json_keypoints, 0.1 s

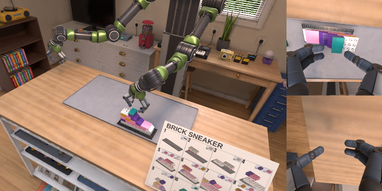R 530 -701 976, 1 -3 -100, -20 98 -3, 47, tips 0 -33 130, 12 32 131, -12 31 131. L 701 36 992, 1 -4 -100, 0 -100 4, 45, tips 0 32 129, 12 -31 131, -12 -31 131. Base. Camera 1368 353 1662, -73 -30 -61, -44 90 8
{"right": {"points": [529.4, -697.8, 1096.1, 537.1, -734.1, 977.1, 523.7, -668.3, 975.1], "thumb": [0.0, -32.8, 129.9], "index": [11.5, 31.5, 130.6], "middle": [-11.5, 31.3, 130.9]}, "left": {"points": [700.3, 40.9, 1111.6, 701.4, 3.8, 992.9, 701.4, 69.2, 990.5], "thumb": [0.0, 31.8, 129.1], "index": [11.5, -30.9, 130.9], "middle": [-11.5, -30.8, 130.7]}, "base": [0.0, 0.0, 0.000]}

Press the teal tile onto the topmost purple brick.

{"right": {"points": [529.2, -697.4, 1096.4, 536.9, -733.8, 977.4, 523.5, -667.9, 975.4], "thumb": [0.0, -32.7, 129.9], "index": [11.5, 32.1, 131.1], "middle": [-11.5, 31.4, 130.8]}, "left": {"points": [662.9, 84.6, 1137.9, 666.9, 48.1, 1018.9, 659.8, 114.4, 1017.0], "thumb": [0.0, 32.4, 129.1], "index": [11.5, -31.7, 130.8], "middle": [-11.5, -31.6, 130.6]}, "base": [0.0, 0.1, 0.000]}
